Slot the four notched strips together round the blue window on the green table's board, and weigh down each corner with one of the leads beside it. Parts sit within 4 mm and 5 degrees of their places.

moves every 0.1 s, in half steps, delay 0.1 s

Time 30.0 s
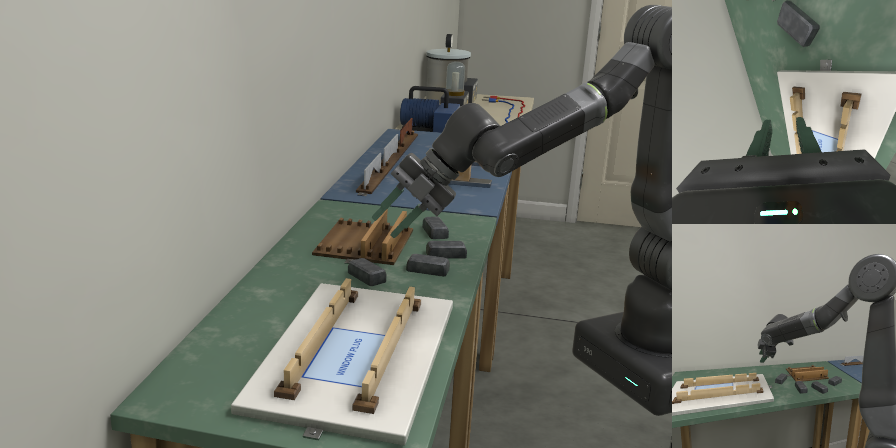C522 R521633588437577511574564477034e640550596

R493514600552520482500
R495516598547520475500
R495516598542520467500
R499516597537520462500
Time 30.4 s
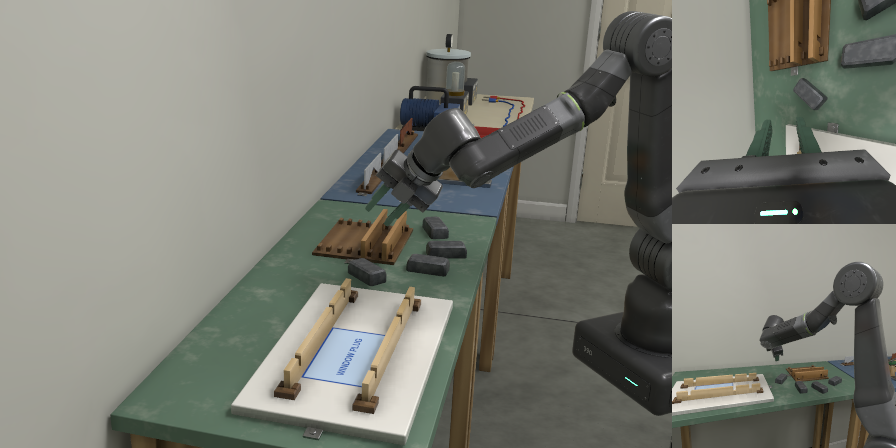C522 R520636609456577546582555487034e628554594

R500516595530520455500
R502516593523518450500
R502520593514518449500
R502522595508520448500
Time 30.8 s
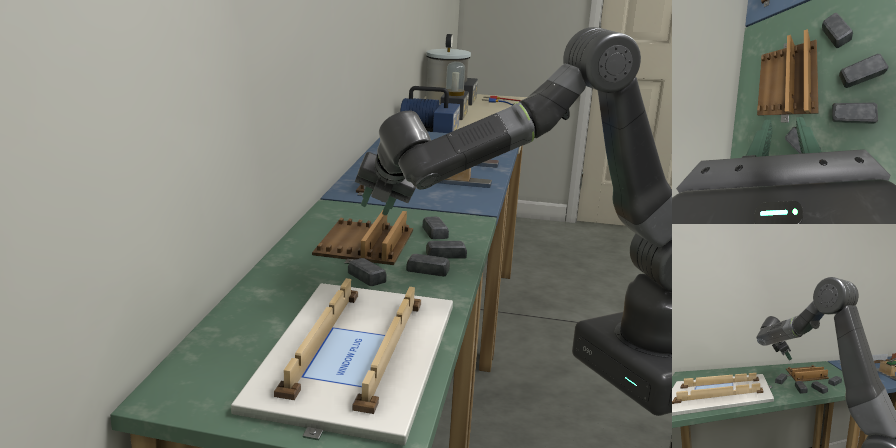C522 R520640630492577563595525482034e610562595

R502528603501516455500
R500534605497512468500
R503534585498506484500
R502534552499502494500
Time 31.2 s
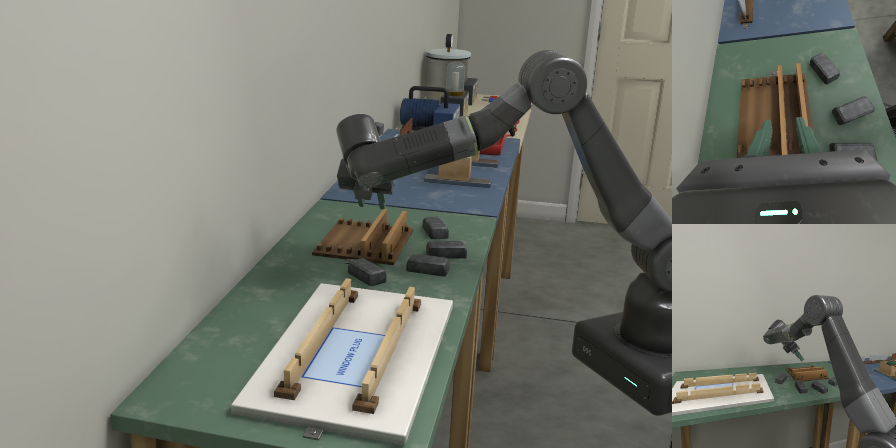C522 R520648652517577561596500473034e596572604

R504524526
R503512510
hold
R502500500
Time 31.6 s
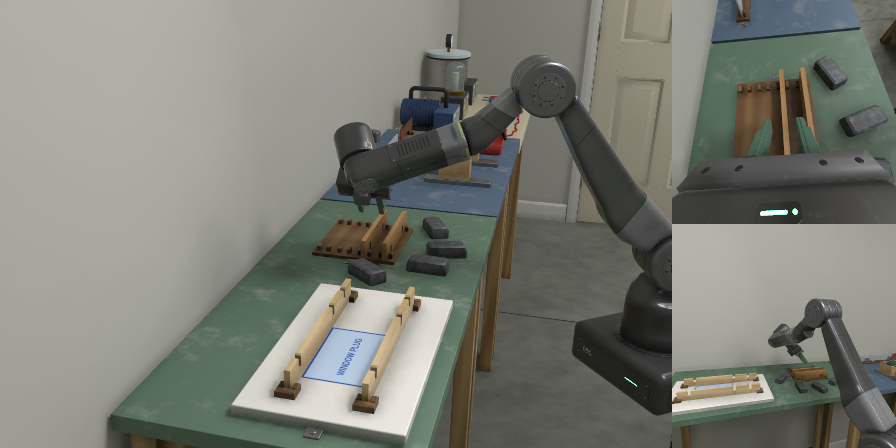C522 R520651656518577561596499472034e594573605

hold
hold
hold
hold
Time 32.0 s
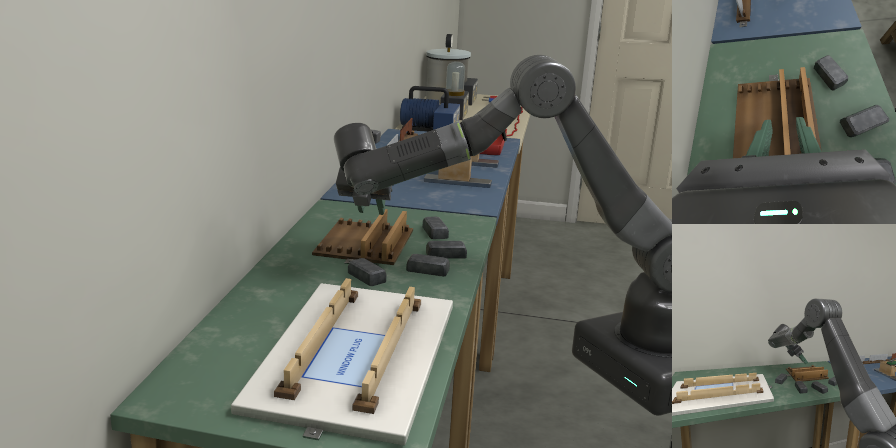C522 R520651656518577561596500472034e594573605

R503496495
hold
hold
hold
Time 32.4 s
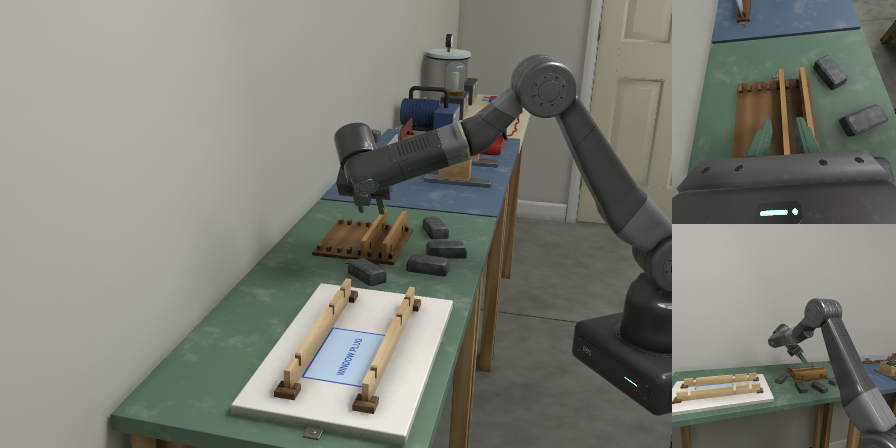C522 R520651655518577561596500472034e594573605

R506522511
R510548525
R513558530
R510552529
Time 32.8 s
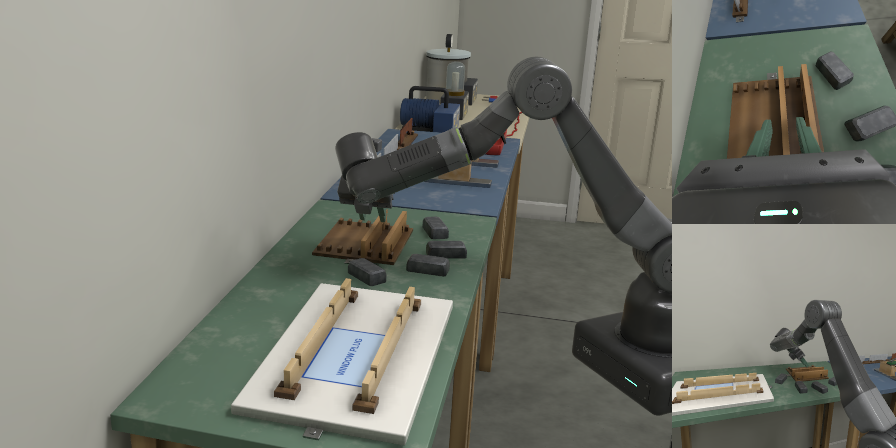C522 R522660660518577562596499472034e592575608

R510540523
R508530515500500502466
R505516509
R503506504
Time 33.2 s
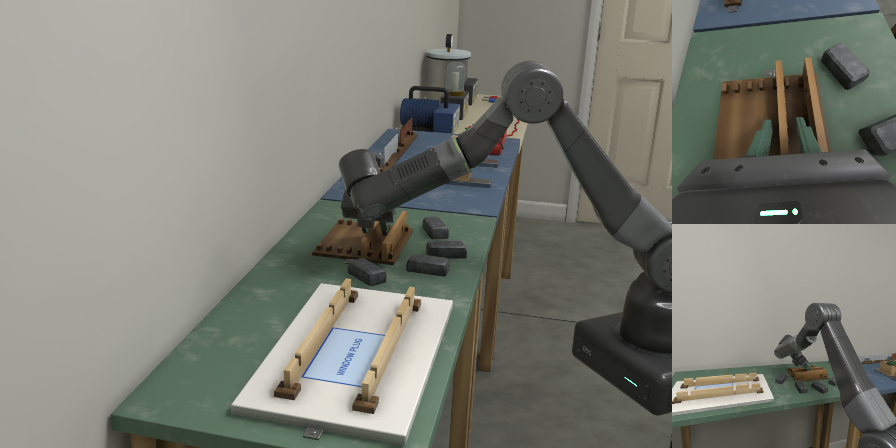C522 R523667664518577562596500472031e590577610

hold
hold
hold
hold
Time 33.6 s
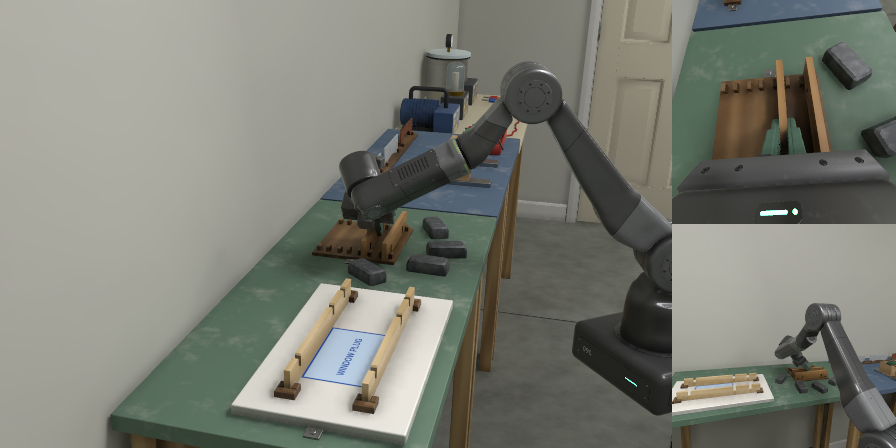C522 R523668664518577562596500472009e590577610

R502472500
R503440493
R502416471500498500500
R497410444502492500500
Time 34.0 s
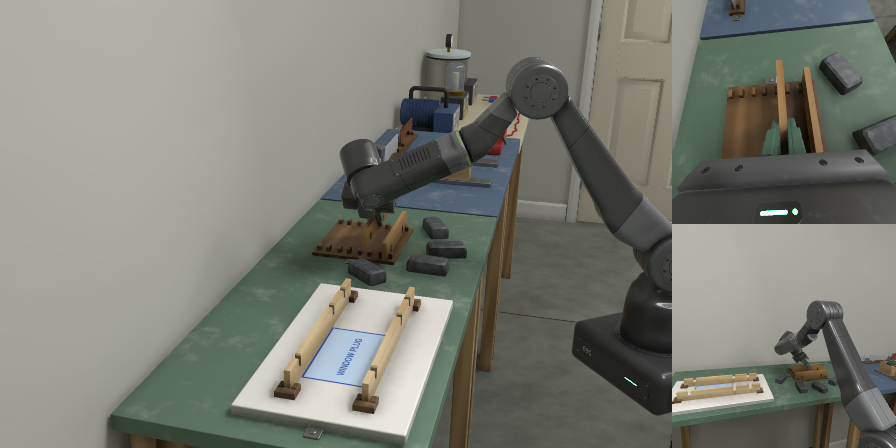C522 R523656661517577562596500473009e594573608

R495424416502478500500
R492446396500464500500
R489464388500454500500
R487476389500448500500
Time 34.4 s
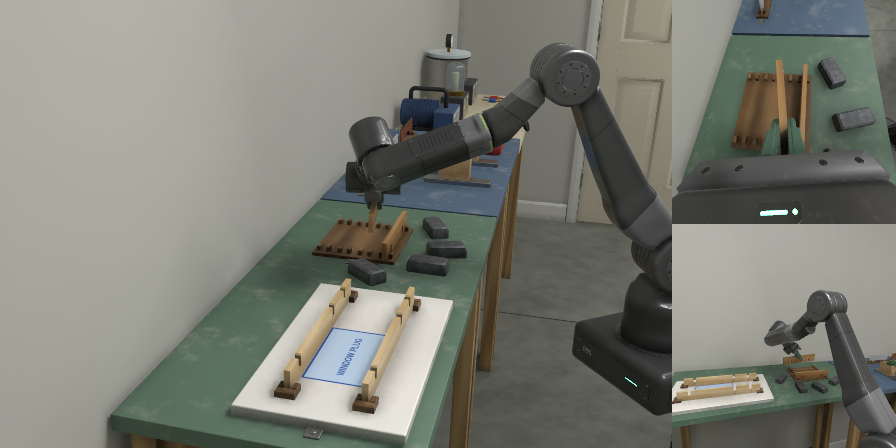C522 R520644640501576565600500498009e605565598

R489484388498444500500
R489488386498444500500
R488488384500444500500
R488490382500446500500
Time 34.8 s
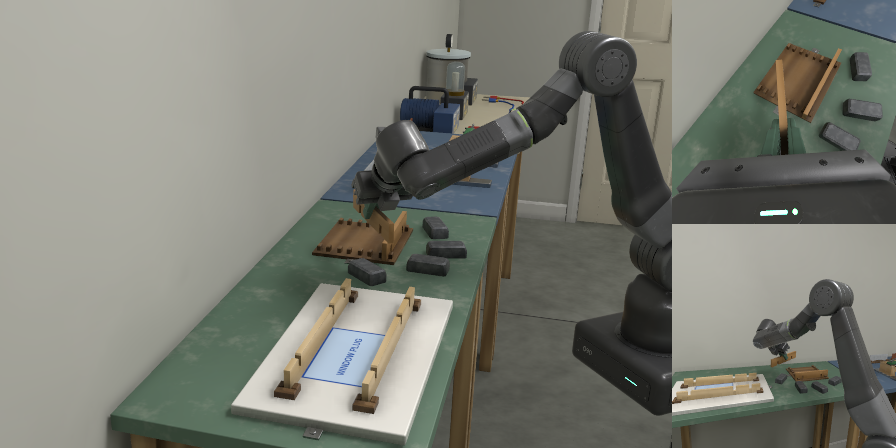C522 R517641614474576559591500540009e615560591

R488490382498446500500
R488490382498444500500
R490490382498444500500
R490492380498446500500
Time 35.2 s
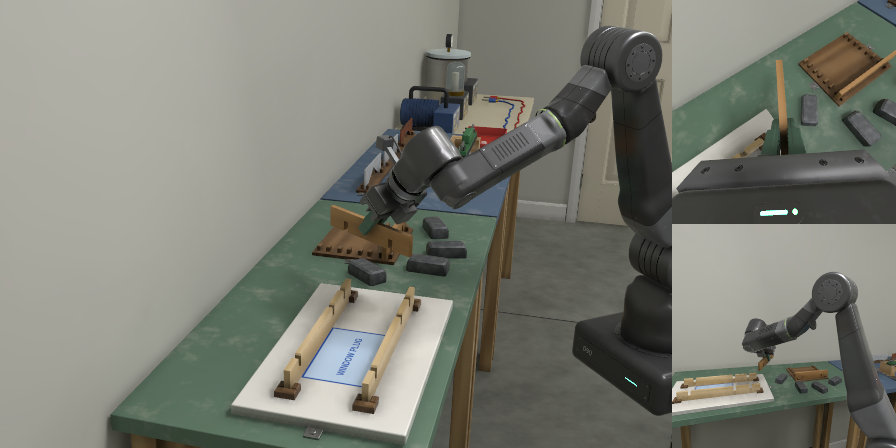C522 R514639588452576543567500575009e622557586

R490498380500446500500
R492508380500448500500
R493526386498458498500
R494542398498472498500
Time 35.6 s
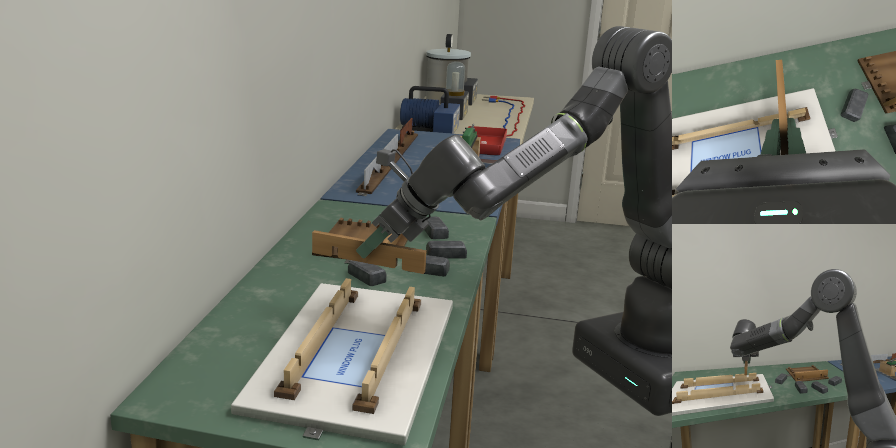C522 R512641561440577523535499594009e623558580

R496552434498484500500
R500550472
R501534496
R502516500
